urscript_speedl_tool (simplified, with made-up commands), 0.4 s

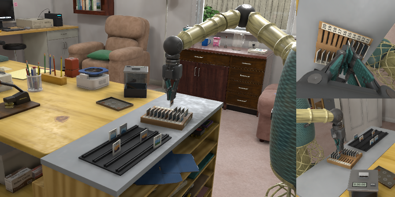R 121 437 1324, 2 100 -1, 93 -3 -38, 2. Camera 550, 1 32 95, 100 -3 0

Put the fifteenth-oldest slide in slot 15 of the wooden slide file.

speedl(in_tool([0.008, 0.001, 0.004, -0.01, -0.01, 0.04]), a=5)
rq_move(255)
